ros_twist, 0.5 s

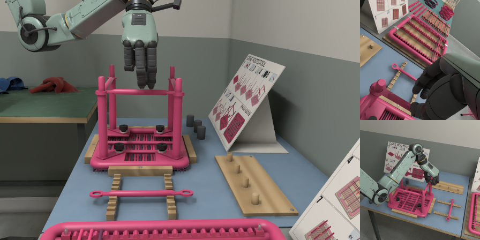R 563 -247 237, 1 11 -99, 4 -99 -11, 16, tips 20 39 148, 30 73 149, 8 75 149, -13 48 79. Base. Camera 630 -1100 372, 2 96 -27, 100 -1 3

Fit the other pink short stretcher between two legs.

twist: {linear: {x: 0.007, y: -0.128, z: -0.110}, angular: {x: 0.02, y: 0.02, z: 0.04}}
gripper: {position: 0.018}
thumb: {thumb_x: -0.001, thumb_y: -0.005, thumb_z: 0.002}
index: {index_x: 0.000, index_y: 0.004, index_z: 0.002}
middle: {middle_x: 0.000, middle_y: 0.000, middle_z: 0.003}
ring: {ring_x: 0.000, ring_y: 0.001, ring_z: 0.002}
cmd_vel: {linear: {x: 0.000, y: 0.000}, angular: {z: 0.000}}
